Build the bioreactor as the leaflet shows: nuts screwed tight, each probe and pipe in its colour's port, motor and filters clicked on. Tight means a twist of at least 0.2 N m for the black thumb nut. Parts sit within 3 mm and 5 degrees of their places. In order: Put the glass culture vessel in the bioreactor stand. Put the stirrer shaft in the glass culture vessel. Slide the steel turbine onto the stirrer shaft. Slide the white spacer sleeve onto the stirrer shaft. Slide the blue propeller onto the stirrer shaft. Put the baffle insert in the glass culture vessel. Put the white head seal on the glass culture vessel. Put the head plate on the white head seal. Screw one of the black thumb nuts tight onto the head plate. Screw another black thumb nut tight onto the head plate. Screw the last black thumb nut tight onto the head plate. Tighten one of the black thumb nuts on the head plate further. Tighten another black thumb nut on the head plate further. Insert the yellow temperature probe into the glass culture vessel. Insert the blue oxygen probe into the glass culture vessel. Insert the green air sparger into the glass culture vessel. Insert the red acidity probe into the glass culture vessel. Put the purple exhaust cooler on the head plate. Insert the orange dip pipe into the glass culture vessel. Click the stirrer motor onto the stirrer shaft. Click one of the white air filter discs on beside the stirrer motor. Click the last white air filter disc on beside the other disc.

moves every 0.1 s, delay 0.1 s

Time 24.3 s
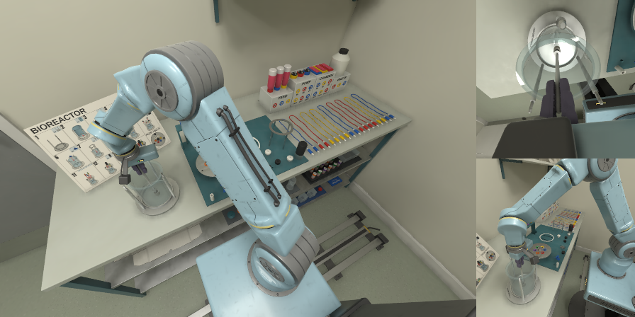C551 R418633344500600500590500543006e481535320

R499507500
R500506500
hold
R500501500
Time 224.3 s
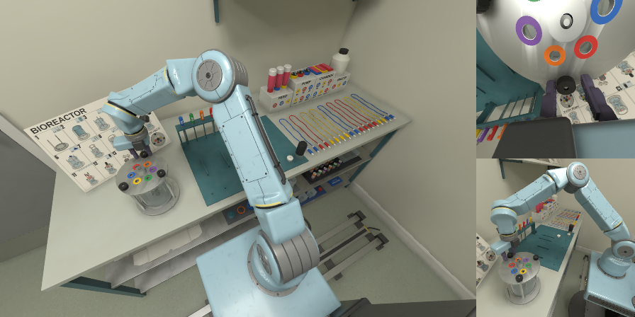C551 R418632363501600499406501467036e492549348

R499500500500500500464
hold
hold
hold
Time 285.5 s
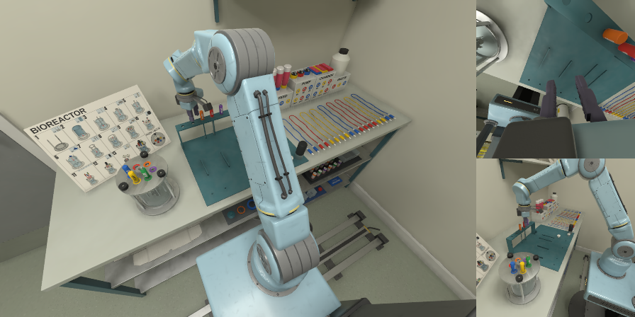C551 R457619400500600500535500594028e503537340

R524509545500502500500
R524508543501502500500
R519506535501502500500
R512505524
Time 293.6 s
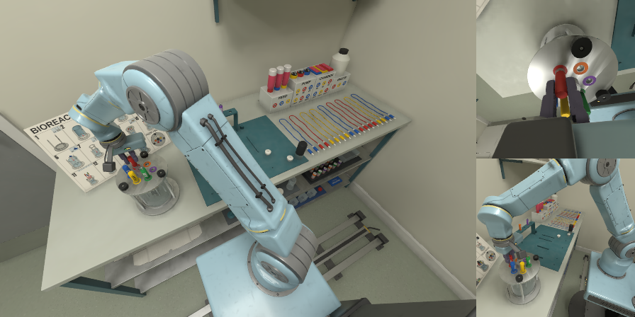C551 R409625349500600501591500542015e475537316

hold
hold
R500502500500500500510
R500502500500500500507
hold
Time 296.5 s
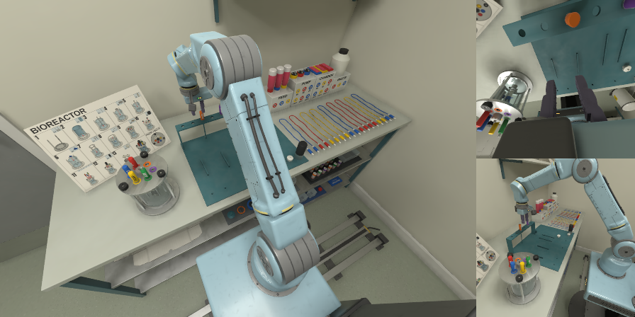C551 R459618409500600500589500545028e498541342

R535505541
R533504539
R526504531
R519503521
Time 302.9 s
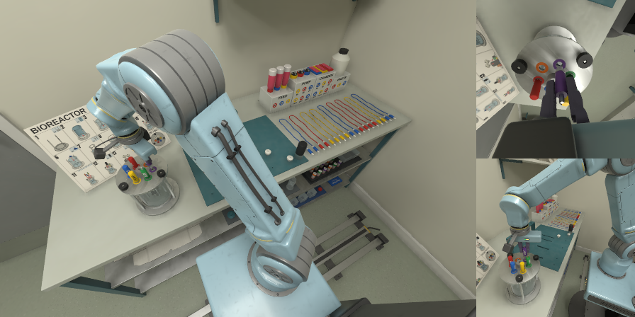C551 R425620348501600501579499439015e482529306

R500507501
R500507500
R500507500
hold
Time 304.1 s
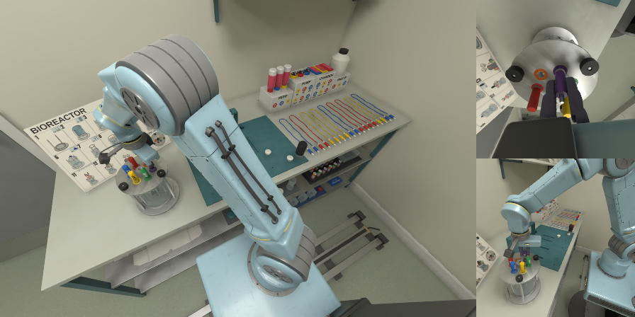C551 R425625348501600501579499438015e480530307

hold
hold
R500501500500500500510
R500501500500500500507
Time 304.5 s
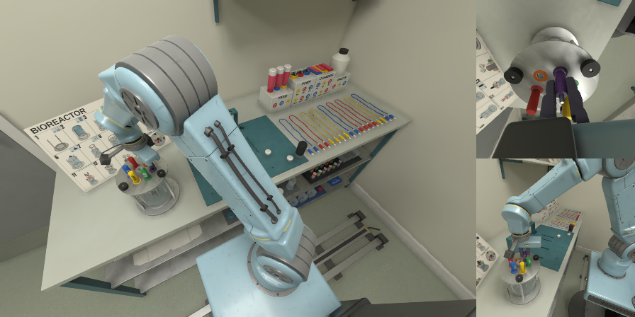C551 R425626348501600501579499438015e480531307

hold
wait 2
R499499501
R498499501
hold
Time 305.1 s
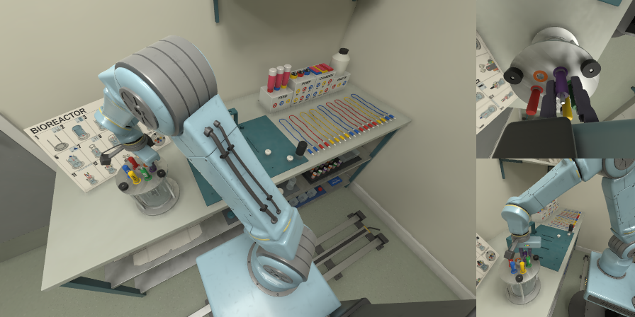C551 R425626349501600501579499438022e480531307

hold
hold
R500485501
R501470502500499500506
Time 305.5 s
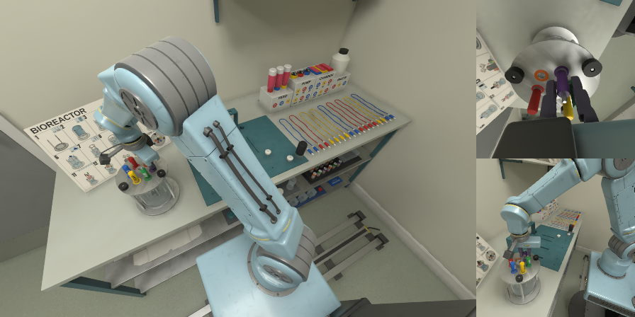C551 R425626349502600500579499438022e479531307

R504462507500497500500
R508466516500494500500
R512481526500489500500
R516496535500484500500
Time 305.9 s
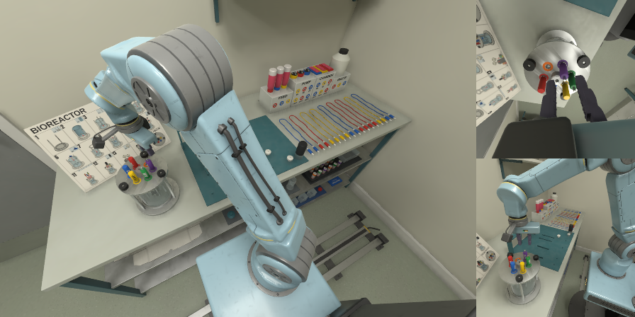C551 R427611354501600501583500444028e485527306

R518506541500481500500
R520509542500480500500
R520510542500481500500
R520510543500481500500
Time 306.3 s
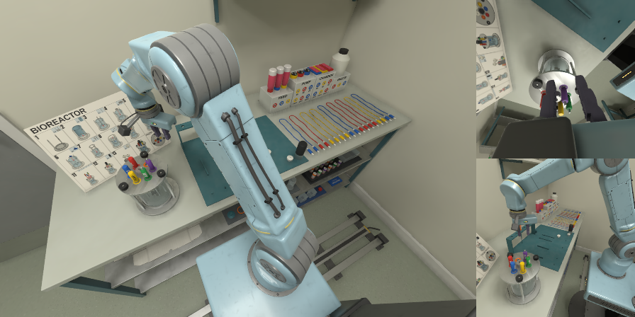C551 R435613371501600501595499470028e487530316

R519509542500481500500
R520509542500480500500
R520509543500480500500
R520509543500481500500
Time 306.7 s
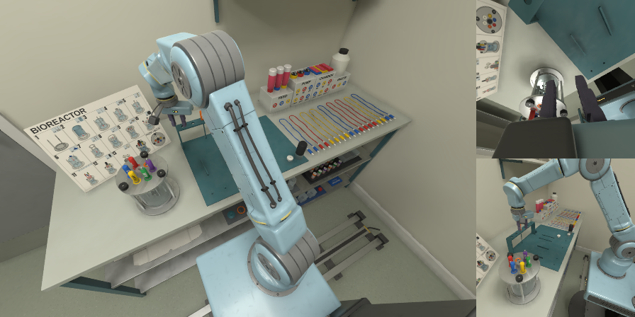C551 R443617390500600500600500499028e489535328

R520509542501481500500
R520509542501481500500
R519508541500481500500
R519509540500482500500
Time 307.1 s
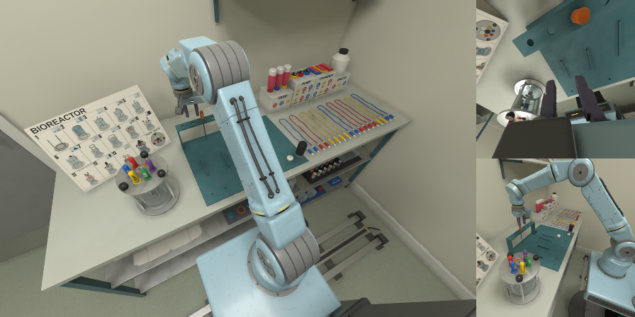C551 R451621408500600500596500528028e492542341

R516507533500486500500
R511505522500490500500
R505503511
R502501504500498500500
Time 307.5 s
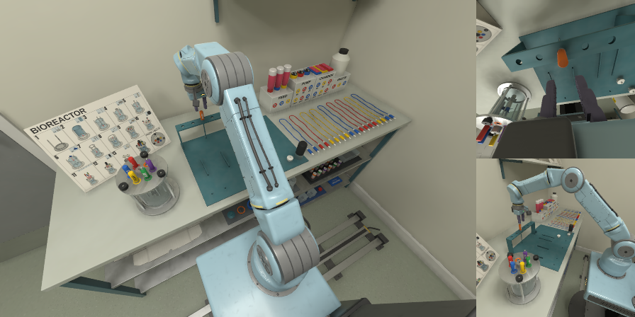C551 R457624421500600500589500546028e495551351

hold
hold
hold
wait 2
R496508506
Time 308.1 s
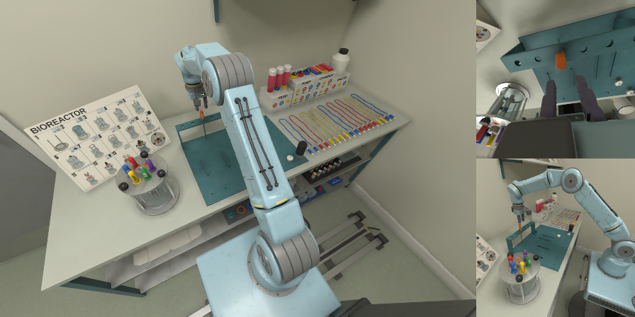C551 R457624421500600500589500546028e495552352

R493517511
R494524509
R499523503
R503516501501501501500
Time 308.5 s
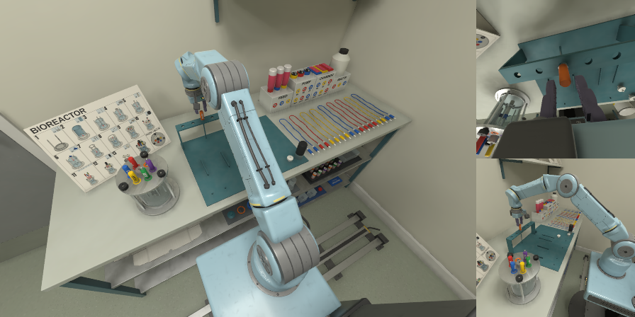C551 R455632424500600499589500546028e493557355

R504510503
R503504502500500500500
hold
hold
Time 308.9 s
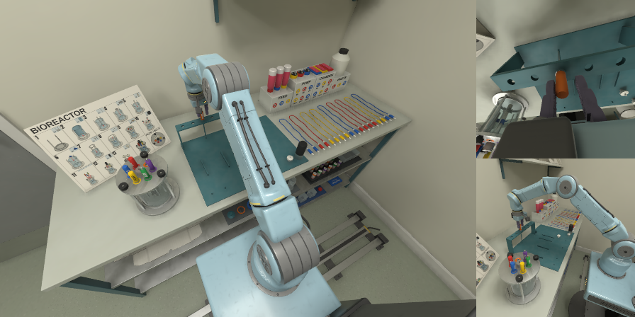C551 R457635425500600500589500546028e494558357

R500500500500500500472
hold
hold
hold
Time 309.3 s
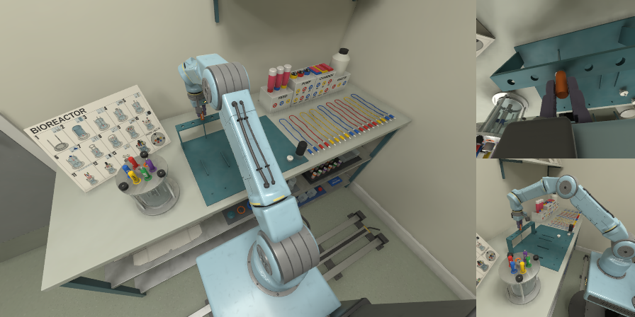C551 R457635425500600500589500546016e494558357

hold
hold
hold
hold
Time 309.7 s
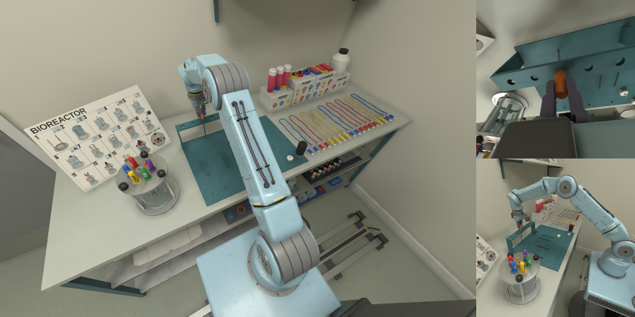C551 R457635425500600500589500546015e494558357

R500486499
R500470499
R500456499
R500450500
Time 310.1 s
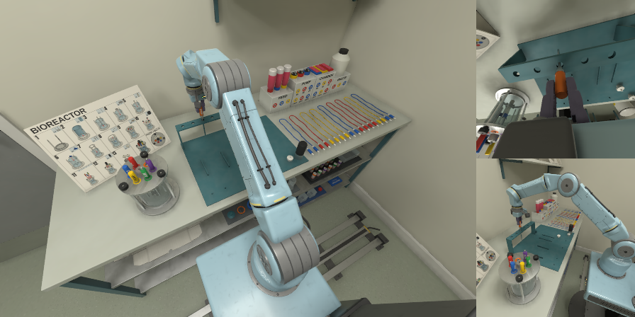C551 R456627425500600500589500546015e494556355

R500444500
R500445498
R496448491500498500500
R490455481500496500500
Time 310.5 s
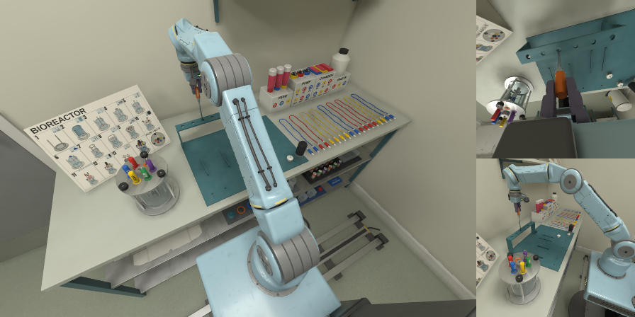C551 R456603424500600500589500546015e494552352

R482470468500494500500
R477486457500491500500
R475494452499490499500
R474496451499490499500
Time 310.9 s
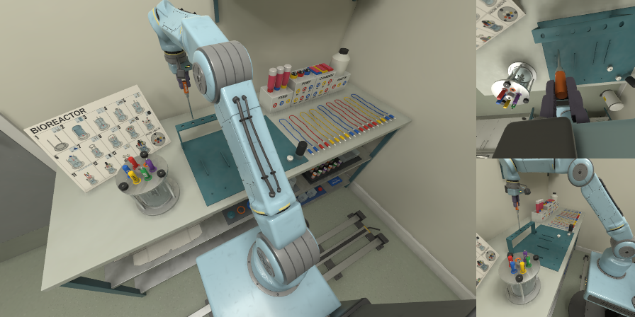C551 R448592409500600500583500556015e494543342

R473497451499490500500
R474497450500490500500
R475497452500491500500
R474498453499491500500
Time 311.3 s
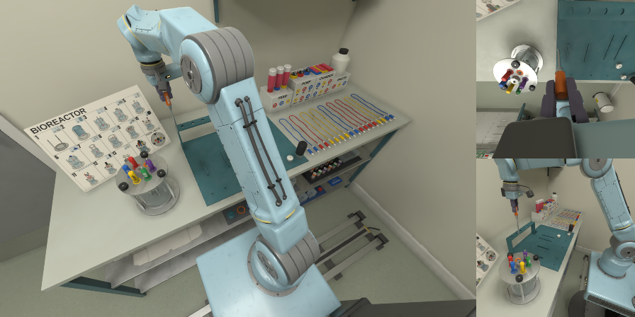C551 R437590387500600500574500567015e493534329

R473499452499490499500
R474501451500490499500
R474502451500490500500
R476502454499491500500
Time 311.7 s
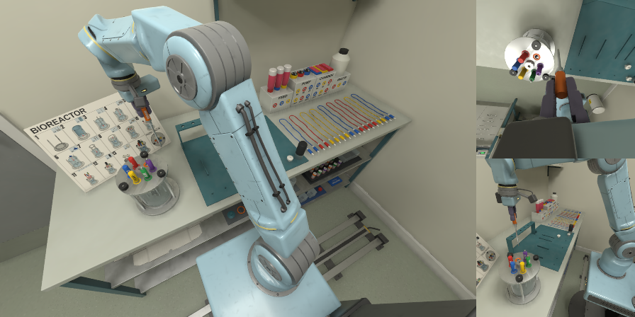C551 R426591366501600500563500577015e491529319

R480502463499492500500
R486502474500495500500
R493501488500498500500
hold
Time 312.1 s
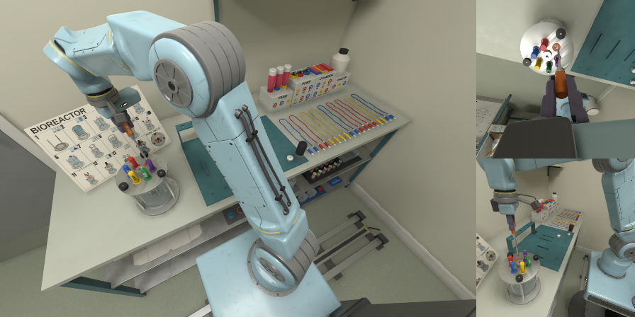C551 R419591351501600499555500583015e489528313

hold
R501500500
hold
hold
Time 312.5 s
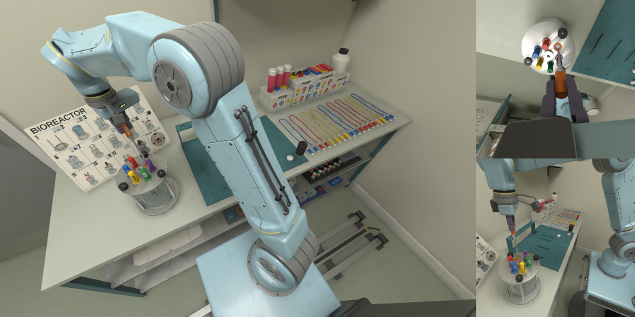C551 R419591351501600499555500583015e489528313

hold
R499505500
R499509499
R499510499500499500500
R500508499
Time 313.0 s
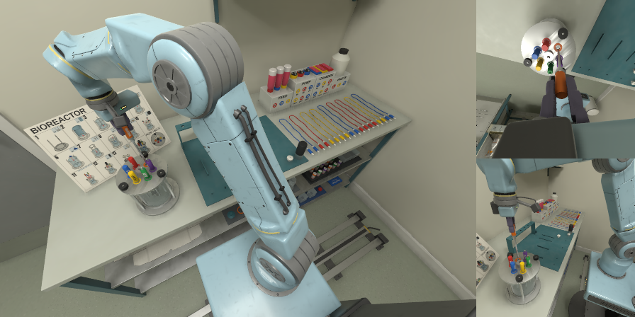C551 R418593351501600499555500583015e488528313

R500507500
R500506500
R500503500
hold
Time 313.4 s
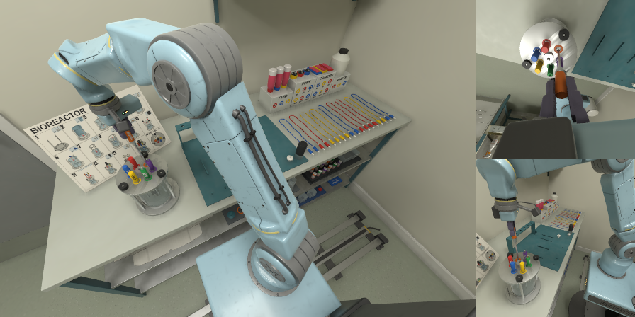C551 R418597351501600499555500584015e488528313

hold
R500512500
R500525500
R500534501
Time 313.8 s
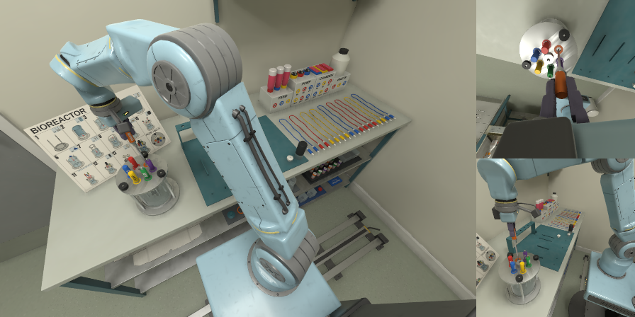C551 R418599351501600499555500584015e488529314

R500537500
R500538500
R499537500
R499530500
